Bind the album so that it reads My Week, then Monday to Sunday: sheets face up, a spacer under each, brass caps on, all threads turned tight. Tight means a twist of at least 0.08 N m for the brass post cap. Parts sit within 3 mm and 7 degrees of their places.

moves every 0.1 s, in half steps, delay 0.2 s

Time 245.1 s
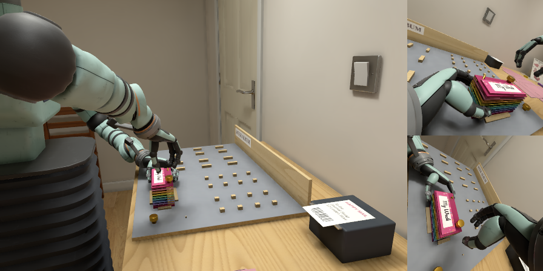C516 R472565411500600500552500585033t513517604i520562605m505562605e450493324 L465587445517534408402500482058t513496604i518426605m503426605e386558534

R484520468500434500500
R489522468500436500500
R490526468500434500500e510500507
R489528474500432500500e516516511
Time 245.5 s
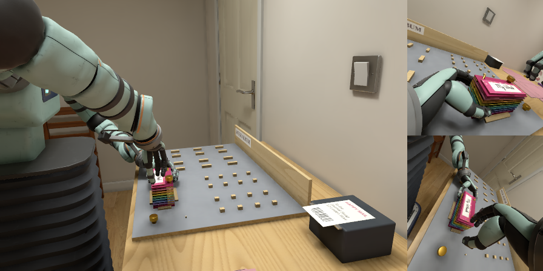C516 R468570404500600500505500600033t513517604i520562605m505562605e449487323 L465587445517534408402500482058t513496604i518426605m503426605e386558534

R487532480502434501500
R489546482499454502500
R491556487500478500500
R493536494500490500500
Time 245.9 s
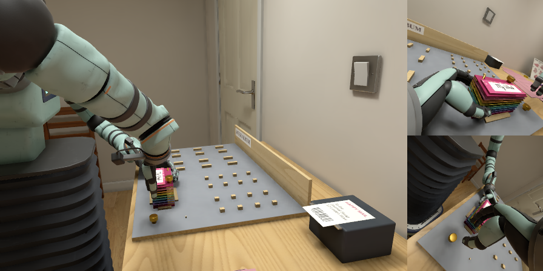C516 R467577399500600501464499593033t513517604i520562605m505562605e452493325 L465587445517534408402500482057t513496604i518426605m503426605e386558534

R496510499
hold
hold
hold
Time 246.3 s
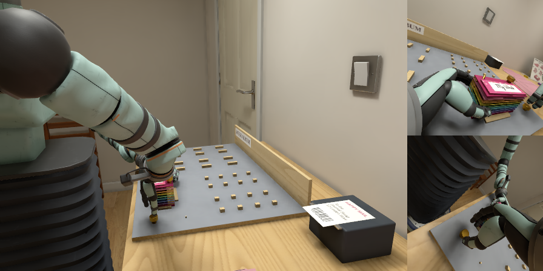C516 R466584398500600500458499591033t513517604i520562605m505562605e453496326 L465587445517534408402500482057t513496604i518426605m503426605e386558534

hold
hold
R499496502
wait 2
R499512504
R503524505499498498500
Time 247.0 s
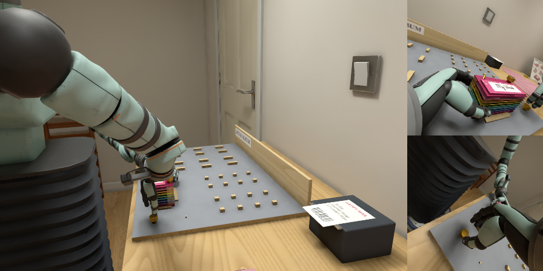C516 R466584398500600500458499591033t513517604i520562605m505562605e453496326 L465587445517534408402500482057t513496604i518426605m503426605e386558534

R503522503
R498516501500500500500
R496512499
R498506499
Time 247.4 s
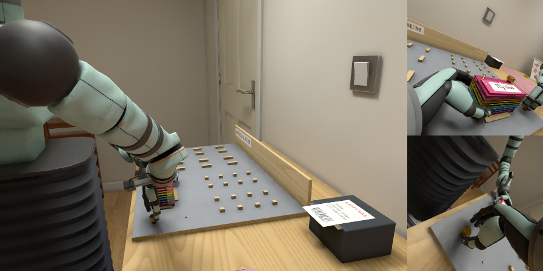C516 R467589398500600500457500590033t513517604i520562605m505562605e454500328 L465587445517534408402499482058t513496604i518426605m503426605e386558534

hold
R498498501
hold
hold
Rt500502500i500497500m500497500
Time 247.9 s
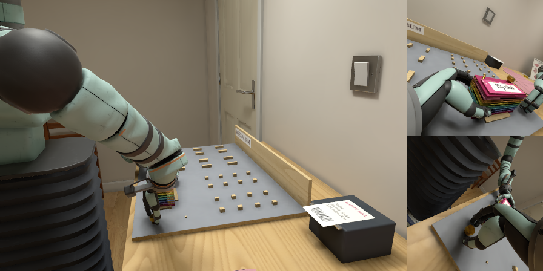C516 R467590398500600500457500590033t513517604i520562605m505562605e454501328 L465587445517534408402500482057t513496604i518426605m503426605e386558534

Rt500505500i500495500m500495500
Ri500495500m500495500
Rt500504500i500495500m500495500
Rt500504500i500495500m500495500
Ri500495500m500495500
Rt500504500i500494500m500495500
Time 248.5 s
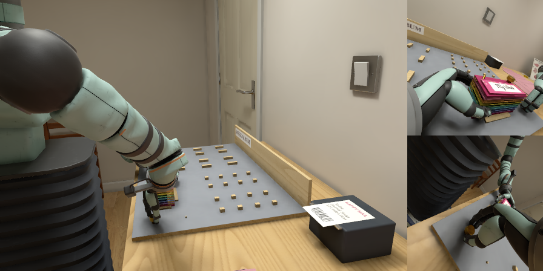C516 R467590398500600500457500590022t513522604i520556605m505556605e454501328 L465587445517534408402500482057t513496604i518426605m503426605e386558534

Rt500504500i500494500m500495500
Rt500499500i500499500m500495500
Rt500502499i499497499m500499499
Rt500507498i499496498m500498498
